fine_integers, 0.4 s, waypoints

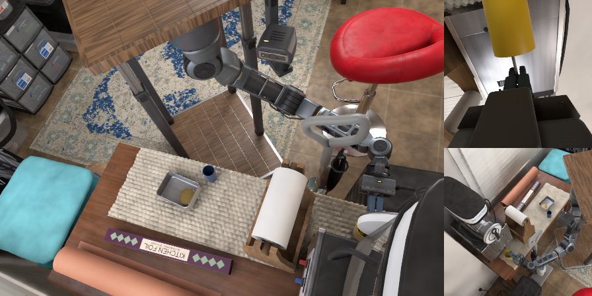R 920 244 156, 76 -65 -8, 65 76 0, 8. Camera 980 -122 1129, -47 5 -88, 42 89 -17
91978,24356,15573,5844,15795,-5398,832

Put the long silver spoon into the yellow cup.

92017,24396,15216,5828,15800,-5318,661
